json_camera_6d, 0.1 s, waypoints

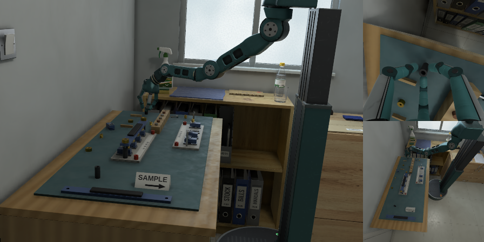R -188 -72 2105, -24 91 34, 90 34 -28, 26, tips 0 -22 152, 18 10 152, -18 11 152. Base. Camera 1409, 5 -96 -27
{"arm": {"position": [-0.188, -0.072, 2.105], "rotation": [0.369, -0.238, 0.898, 0.899, 0.337, -0.281], "gripper": 0.026, "thumb": [0.000, -0.022, 0.152], "index": [0.018, 0.010, 0.152], "middle": [-0.018, 0.011, 0.152]}, "base": [0.000, 0.000, 0.000]}

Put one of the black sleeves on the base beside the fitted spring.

{"arm": {"position": [-0.187, -0.072, 2.105], "rotation": [0.360, -0.241, 0.901, 0.903, 0.335, -0.271], "gripper": 0.019, "thumb": [0.000, -0.018, 0.153], "index": [0.015, 0.009, 0.152], "middle": [-0.015, 0.009, 0.152]}, "base": [0.000, 0.000, 0.001]}
